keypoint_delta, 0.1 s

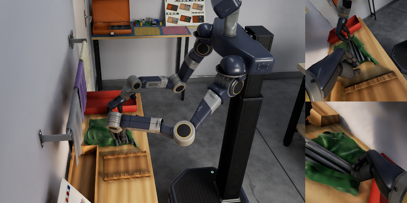R -199 1024 1403, -2 99 -12, -96 -6 -27, 6, tips 16 33 124, 21 53 125, 4 55 124, -12 52 122, -28 51 109. L -132 986 1181, 15 99 3, 23 0 -97, 8, tips 15 -35 125, 21 -58 125, 4 -58 125, -12 -59 122, -28 -61 109. Base. Camera 1057, 1 54 84, 100 -1 0

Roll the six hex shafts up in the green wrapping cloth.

R500501500495499498506500501t500503500i500497500m500500501r499499500l500500500 L500505500500499499500500499t500500500i500500500m500499500r500500500l501500500
